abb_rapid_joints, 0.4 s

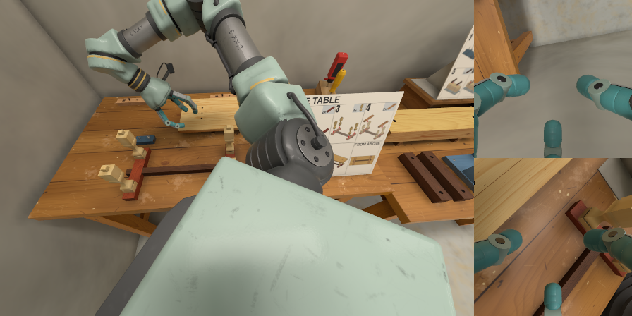R joints 117 44 -131 96 -116 129 35, 407 -387 174, -47 -34 -82, -73 67 14, 62, tips 0 -39 147, 34 19 146, -34 19 147. L joints 137 25 -120 77 -86 115 144, 509 174 398, 0 0 -100, -76 65 0, 48, tips 0 32 146, 28 -16 147, -28 -16 146. Torso joints 332. Base. Head -65 56. Camera 56 -65 555, 24 -50 -83, -90 -43 0
T_ROB_R: MoveAbsJ [116.9,44.4,-130.6,95.8,-115.8,129.5,34.5], vmax, fine, tool0;
T_ROB_R: g_MoveTo 62.2;
T_ROB_R: Set_thumb [0.0,-39.2,146.7];
T_ROB_R: Set_index [33.7,19.4,146.4];
T_ROB_R: Set_middle [-34.1,19.5,146.8];
T_ROB_L: MoveAbsJ [136.9,24.7,-120.0,77.1,-86.5,115.2,143.9], vmax, fine, tool0;
T_ROB_L: g_MoveTo 48.4;
T_ROB_L: Set_thumb [0.0,32.3,146.4];
T_ROB_L: Set_index [27.9,-15.7,146.6];
T_ROB_L: Set_middle [-27.9,-16.2,146.3];
Set_torso [332.4];
Set_base [0.0,0.0,0.0];
Set_head [-64.5,56.0];

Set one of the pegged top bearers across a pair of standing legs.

T_ROB_R: MoveAbsJ [119.1,60.9,-129.2,87.7,-125.5,126.9,22.5], vmax, fine, tool0;
T_ROB_R: Set_thumb [0.0,-39.3,146.7];
T_ROB_R: Set_index [33.8,19.1,146.4];
T_ROB_R: Set_middle [-34.2,19.5,146.8];
T_ROB_L: MoveAbsJ [136.9,24.6,-120.1,76.9,-86.5,115.3,143.7], vmax, fine, tool0;
T_ROB_L: g_MoveTo 48.8;
T_ROB_L: Set_thumb [0.0,32.9,146.1];
T_ROB_L: Set_index [27.7,-16.0,147.1];
T_ROB_L: Set_middle [-28.4,-15.8,146.6];
Set_base [-0.2,0.0,0.0];
Set_head [-64.4,56.0];
